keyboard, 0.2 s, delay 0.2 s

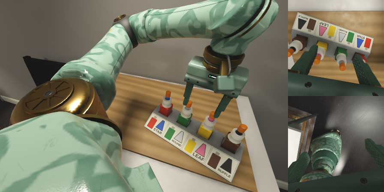R 403 230 -238, 0 100 0, 24 1 -97, 110. L 151 261 251, 0 100 1, -85 -1 53, 70. Base. Head 63 42. Camera 497, 0 67 74, 100 0 0

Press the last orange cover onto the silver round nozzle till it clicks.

L> s1
